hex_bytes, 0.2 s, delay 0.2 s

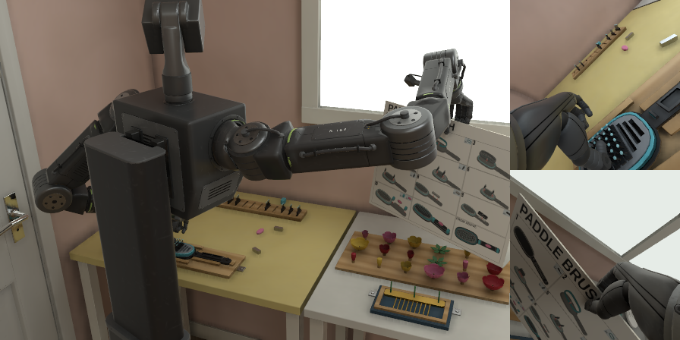R 456 476 1303, 0 100 0, 68 0 73, 0, tips 12 30 105, 16 42 105, 4 41 103, -11 38 102, -23 41 92. L -277 911 1560, -1 100 -1, -40 -1 -91, 28, tips 13 -12 90, 13 -68 91, 5 -37 63, -9 -34 56, -18 -33 50. Base. Camera 1758, -1 40 92, 100 4 0

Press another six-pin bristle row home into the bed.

804805801800800800FFF8008008008008008008008008008008008008008008008047FB798800800800A3F800800800800800800800800800800800800800800800800800800
